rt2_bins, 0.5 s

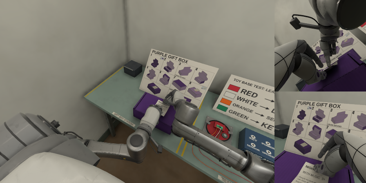R 606 160 106, 15 54 -83, 98 4 21, 10, tips 15 32 134, 16 69 136, 7 47 80, -11 44 71. L 497 156 118, 73 10 -67, -67 -6 -74, 5, tips 16 -35 134, 17 -65 135, 7 -48 75, -11 -44 68. Base. Head 33 46. Camera 122 45 659, 58 38 -72, 54 -84 0

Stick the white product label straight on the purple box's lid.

0 124 128 128 128 128 128 220 128 128 128 128 128 128 128 128 128 128 128 128 117 131 130 128 128 128 231 128 130 128 127 124 128 128 128 130 128 128 129 128 128 128 128 128
